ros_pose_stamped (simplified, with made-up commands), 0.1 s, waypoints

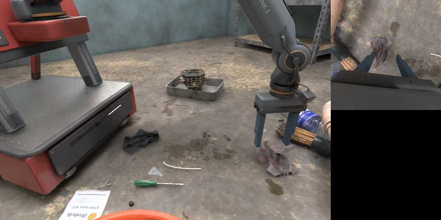R 869 117 89, 1 0 -100, -92 -38 -1, 78. Camera 781 -487 509, -36 80 -47, 92 38 -7
pose: {position: {x: 0.8694, y: 0.1169, z: 0.0887}, orientation: {x: -0.831, y: 0.556, z: -0.002, w: 0.003}}
gripper: {position: 0.0782}

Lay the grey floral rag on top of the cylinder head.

pose: {position: {x: 0.8626, y: 0.1221, z: 0.0586}, orientation: {x: -0.832, y: 0.555, z: 0.000, w: 0.003}}
gripper: {position: 0.0400}
